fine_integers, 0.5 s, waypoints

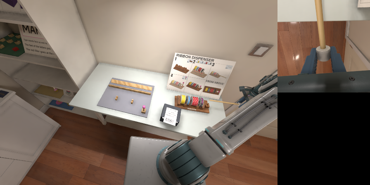R 466 -497 897, 0 1 -100, 100 -9 0, 24. Base. Camera -3 157 1568, 60 6 -80, 10 -99 0
46636,-49699,89696,-23125,-21160,-37,2423,0,0,0

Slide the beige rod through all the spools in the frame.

46828,-47976,85817,-23175,-21203,2,0,-6,-1,-2
